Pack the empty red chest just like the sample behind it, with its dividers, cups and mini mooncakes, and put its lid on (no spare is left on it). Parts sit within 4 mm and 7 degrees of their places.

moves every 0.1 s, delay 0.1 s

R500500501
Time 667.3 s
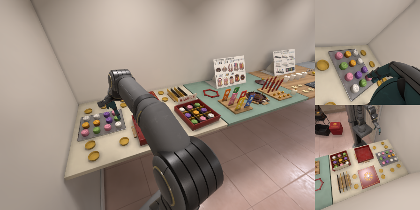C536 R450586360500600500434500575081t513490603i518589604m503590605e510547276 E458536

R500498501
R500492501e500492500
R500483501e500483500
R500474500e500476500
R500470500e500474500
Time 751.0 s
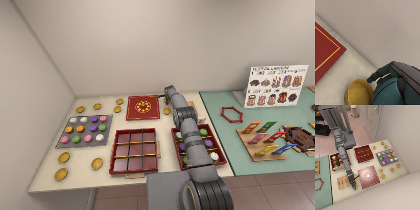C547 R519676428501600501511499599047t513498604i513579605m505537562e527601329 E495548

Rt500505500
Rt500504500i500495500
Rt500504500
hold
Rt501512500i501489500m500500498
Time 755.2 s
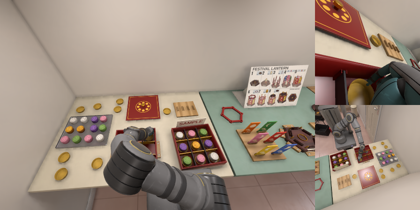C547 R486674347501600501566498575035t513506604i513571605m505537558e484570274 E495548

hold
R501500501
hold
Rt500502500i500498500
R501499500t501500500i500501500
Rt500499500
Rt500498500i500502500
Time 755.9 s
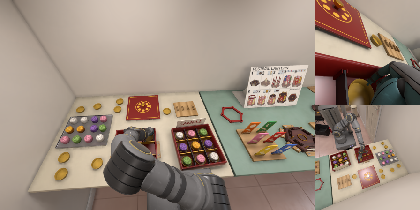C547 R486674347501600501566498575036t513506604i513572605m505537558e484570274 E495548

R501491501t500497500i500502500
R501477501i500502500
R502461503500499500500t500499500i500502500m500500502
R505449507500498500500m500500503
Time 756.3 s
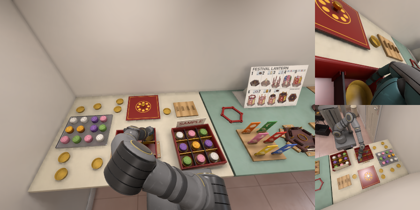C547 R486671347501600501566498575040t513503604i513574605m505537558e486568273 E495548

R512450519500496500500m500500504
R522461535500492500500
R529475549500489500500
R534486557500487500500m500500501
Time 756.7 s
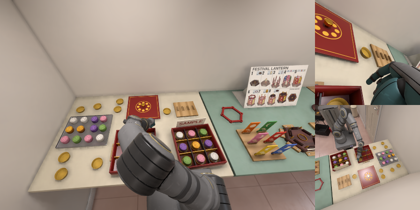C547 R489656353501600502563498578040t513503604i513575605m505537561e495559273 E495548

R535493560500486500500
R536499560500486500500
R536504560500486500500
R536509559500486500500
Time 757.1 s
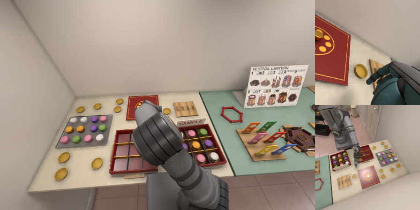C547 R500652372501600501550499587040t513503604i513575605m505537562e500558286 E495548

R535515558500486501500
R533522556500487501500
R528529547500489501500
R520533533500492501500
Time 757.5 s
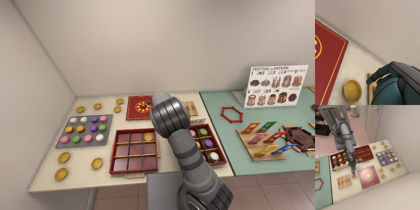C547 R512656392501600500535500594040t513503604i513575605m505537562e508563303 E495548

R511529519
R505518509
hold
hold
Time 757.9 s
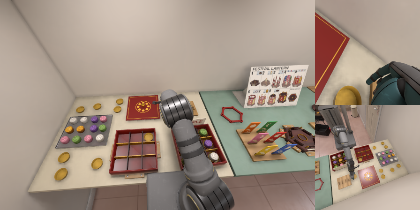C547 R517666400501600500528500596040t513503604i513575605m505537562e513571312 E495548

hold
hold
hold
R500511499t500498500i500503500
R500522498t500496500i500505500
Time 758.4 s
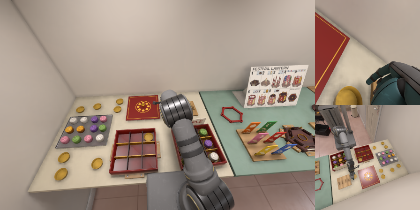C547 R517667401500600500528500596041t513503604i513576605m505537562e513572313 E495548

R500527498
R500523499t500497500
R500514500
hold
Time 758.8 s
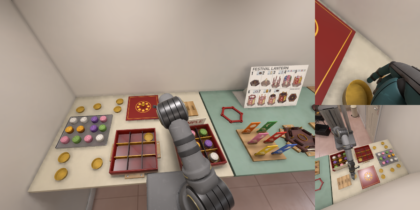C547 R517675400500600500528500596047t513499604i513580605m505537562e511576315 E495548

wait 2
Rt500503500i500497500
Rt500505500i500495500
Rt500505500i500495500
Rt500505500i500495500
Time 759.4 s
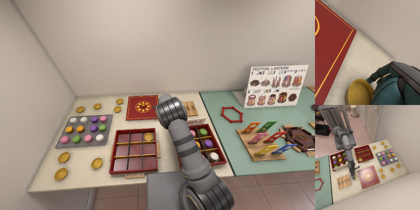C547 R517676400500600500528500596041t513502604i513575605m505537562e510577315 E495548

Rt500505500i500496500
Ri500496500
Rt500513500i500487500m500500498
Rt501521498i501478498m500500497
R500497499i501480498
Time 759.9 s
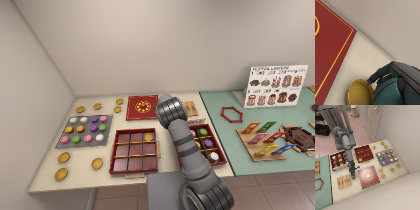C547 R517676400500600500528500596034t513507605i513571606m505537561e510577315 E495548

R499486498500499500500t501519498i502482498m500500497
R497472494500497500500t500515499i501486499
R490463483500492500500t500511499i501489499m500500497
R481460470500487500500t500509499i500491499
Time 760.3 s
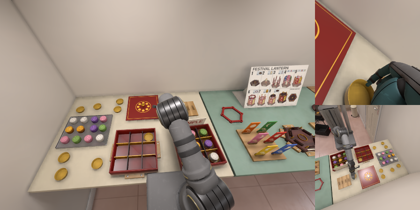C547 R516672399500600500527500596034t513507605i513570606m505537558e511574314 E495548

R473465459500482500500t500508499i501492499m500500497
R469472452500479500500t500507500i501493500
R467479449499477500500t500505500i501495500
R466484448499477500500t500504500i500496500m500501500
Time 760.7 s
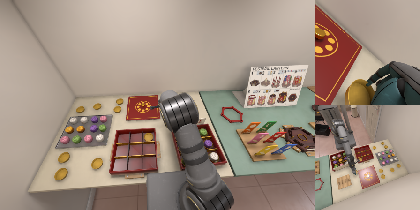C547 R507659386500600501506499600035t513507604i513571605m505537555e514558299 E495548

R466488448499477500500t500503500i500497500m500500501
R466491447499477500500m500500502
R466494447499477500500i500497500m500500503
R465496447499476500500
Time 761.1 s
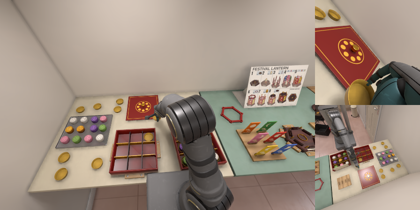C547 R497655370500600501483499598035t513506604i513571605m505537556e517552291 E495548

R465498447499476500500t500505500i500496500
R465500447499476501500i500495500
R466503447499477501500m500500499
R466505447499477500500
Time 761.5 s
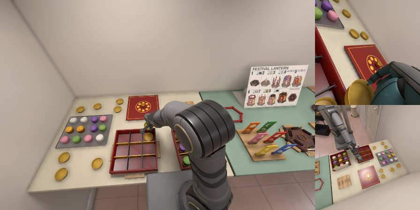C547 R483654350500600501453499588035t513506604i512571605m505537558e521547282 E495548

R466508447499477500500
R467511449499478500500
R473516458499482500500
R480519469500486500500i501496500
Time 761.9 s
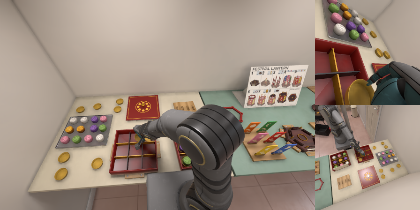C547 R473656335500600500434500575035t513506604i512571605m505537557e521547279 E495548

R489515482
R495508491500496501500
Rm500500501
hold
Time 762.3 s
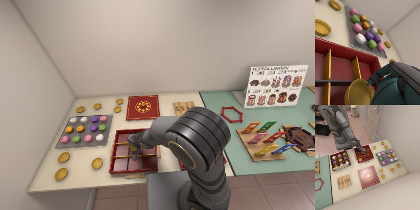C547 R468661327500600500425500566035t513506604i513571605m505537557e516548279 E495548

R501500501
hold
R501505502
R501514502499500500500e484507505
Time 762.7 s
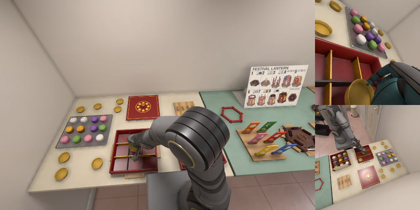C547 R468661327500600500425499566035t513506604i513571605m505537558e516548279 E495548

R501523502
R500528502
R500527501
R501524501
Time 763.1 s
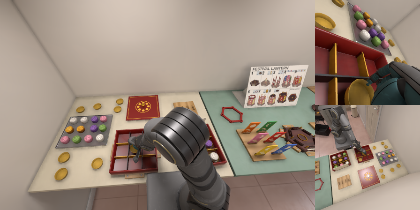C547 R468670327500600499425500566035t513506604i513571605m505537558e507553282 E495548

R501517501
hold
R501504500
Rt501505500m500500499
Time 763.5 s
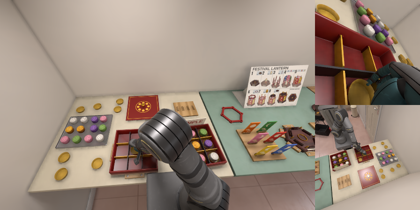C547 R467674327500600499425500566035t513506604i513571605m505537558e503556284 E495548

R501500500
hold
Rt501503500i500497500
Rt500501500i500499500
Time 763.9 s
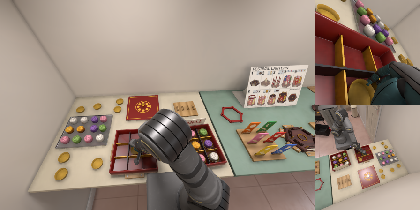C547 R468674327500600499425500566035t513507604i513571605m505537557e503556284 E495548

R501499500t500499500i500501500
Ri500501500
R501497501t499498500i500502500
R501487501t500497500i500502500
R500473501i500502500
R498458499500499500500t500499500m500500502
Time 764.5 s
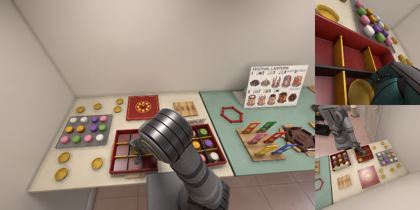C547 R468673327500600499425500566039t513504604i513574605m505537557e504555284 E495548

R494449498500498500500m500500504
R480454493500493499500m500500504
R465465488500487499500m500500503
R451479483500483499500m500500502
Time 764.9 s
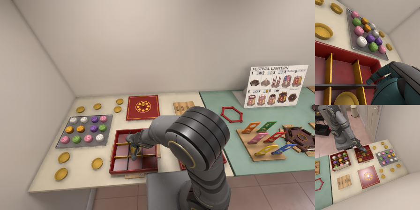C547 R465658326500600499423500564040t513503604i513575605m505537560e517548278 E495548

R445488481500481500500
R442495479500480501500e495514536
R441499478500479501500e491519542
R441505478500479501500e484525543
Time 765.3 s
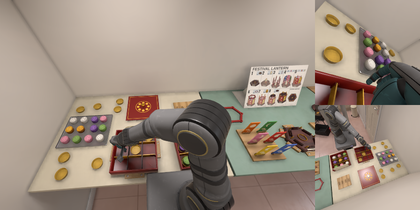C547 R448653320502600500411502546040t513503604i513575605m505537562e520549286 E495548

R442510479500480501500e478531542
R446519480500481501500
R451525481500482501500
R464530485500486501500
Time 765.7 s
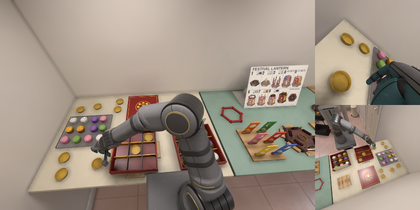C547 R428656313501600501403501525040t513503604i513575605m505537562e513559300 E495548

R477530490499491501500
R490523494
R497512497
hold
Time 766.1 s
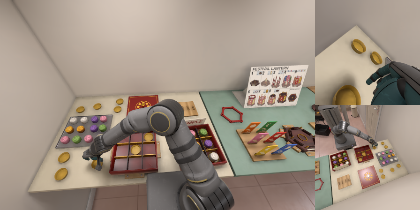C547 R418666309501600500401501512040t513503604i513575605m505537562e505569306 E495548

hold
hold
R501510500500499501500t500495500i500505500
R500521500
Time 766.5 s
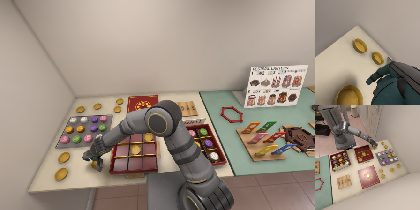C547 R417667309501600500401501512040t513503604i513575605m505537562e504569305 E495548

R501526500
R501522500
R501512501
hold
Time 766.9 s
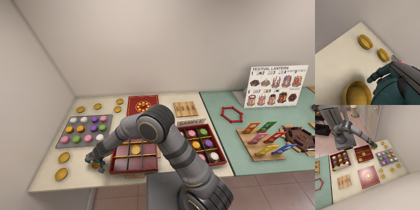C547 R417674309500600500401500511047t513498604i513580605m505537562e497570300 E495548

hold
hold
hold
Rt500506500i500495500
hold
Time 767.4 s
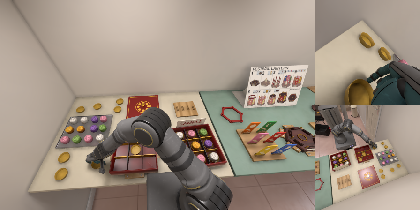C547 R417675309500600500401500511048t513498604i513580605m505537562e495570298 E495548

Ri500495500
Rt500505500i500495500
hold
Rt500513500i500487500m500500498
Rt501522498i501479498m500500497
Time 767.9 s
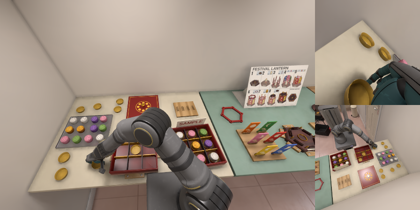C547 R417675309500600500401500511037t513505604i513573605m505537562e495570298 E495548

Rt501522497i501479497
R502492500500499500500t501520497i502481497m500500497
R503478500500498500500t501516498i502484498
R509466500500493500500t500512499i501488499m500500497
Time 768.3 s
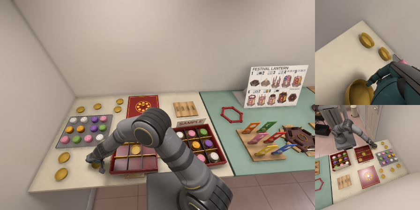C547 R418674309500600500401500510034t513508604i513571605m505537558e499570302 E495548

R517461500500486500500t500508500i500492500
R525465499500480501500t500506500i500494500m500500497
R528471499499477501500t500504500i500496500
R529479498499476501500t500503500m500500499
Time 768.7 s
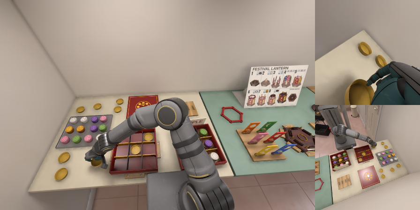C547 R423663309500600501400500495035t513507604i512571605m505537555e517574316 E495548

R529485498499475501500m500500501
R529489498499475501500t500505500i501495500m500500502
R529492498499475501500
R529495498499475500500
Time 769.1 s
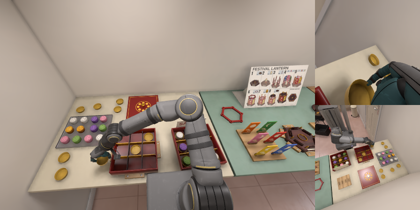C547 R433658308499600501406499467036t513506604i513572605m505537556e532584325 E495548

R529498497499475500500
R529501497499475500500
R529504497499476500500
R527507498499478500500
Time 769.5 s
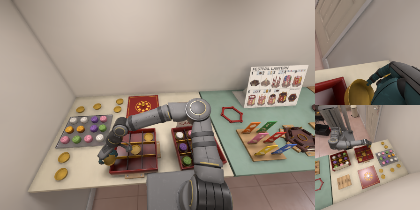C547 R441657307498600500417498444036t513506604i513572605m505537556e538591327 E495548

R523511498499481500500
R516511499499487500500e506519503
Re502513502
R504503500500497500500
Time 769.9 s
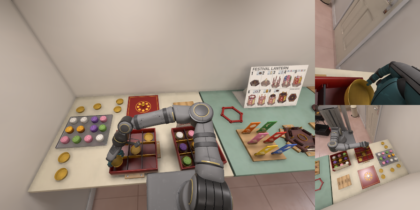C547 R449660306498600498433497426036t513506604i513572605m505537557e543600329 E495548

hold
hold
R500499500500500499500
hold
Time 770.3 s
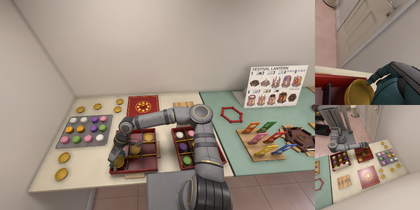C547 R450661306498600499434498425036t513506604i513572605m505537557e543600329 E495548

hold
R501509500
R501519500500501500500
R501527500
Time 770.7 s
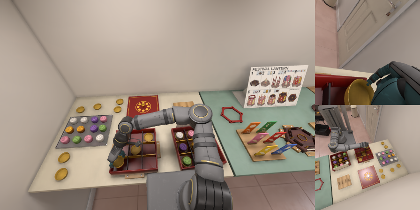C547 R450662306499600499434498425036t513506604i513572605m505537557e542600329 E495548

R500528500
R500526500
R501521500
R501513500
